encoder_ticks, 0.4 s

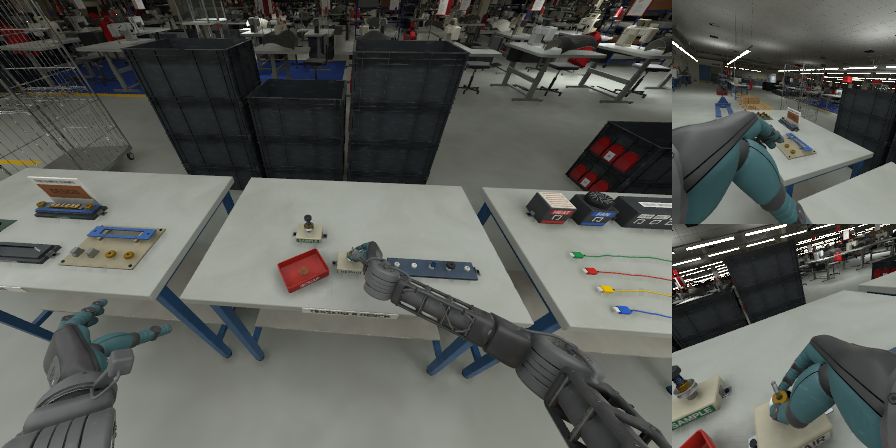R joints 36 42 -51 99 1 -64 130, 670 -238 73, 63 38 -67, 52 -85 0, 8, tips 15 29 125, 16 61 126, 7 43 69, -10 41 61. L joints 14 21 -12 143 -15 -95 78, 509 258 291, 71 -19 -68, -51 -81 -30, 96, tips 15 12 123, 21 -106 124, 4 -106 125, -13 -107 122. Torso joints 372. Base. Head -19 45. Camera 237 -26 689, 67 -23 -71, -32 -95 0
2460,2526,1464,3169,2062,1324,3525,8,15,29,125,16,61,126,7,43,69,-10,41,61,2202,2292,1912,3679,1873,972,2932,96,15,12,123,21,-106,124,4,-106,125,-13,-107,122,372,0,0,2048,1833,2560

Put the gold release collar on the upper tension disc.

2459,2528,1465,3173,2063,1321,3523,7,15,29,125,16,61,126,7,43,69,-10,41,61,2202,2292,1912,3679,1873,972,2932,96,15,12,123,21,-106,124,4,-106,125,-13,-107,122,372,0,0,2048,1834,2561
